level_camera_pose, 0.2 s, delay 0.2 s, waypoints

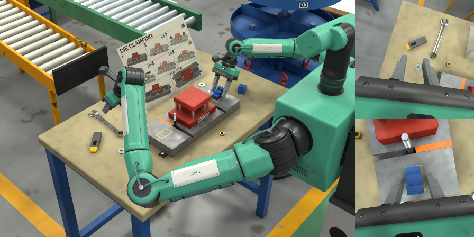R 174 1175 1697, -31 89 -34, -73 0 68, 48. L -252 1000 1349, -46 82 34, 59 0 81, 32. Base. Camera 1245, 0 62 79, 100 1 0
R543794674469589466427500568048 L437750587454582534559500581032 B500500500

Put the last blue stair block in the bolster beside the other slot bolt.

R545780675467590471435500576048 L437750587454582534560500580032
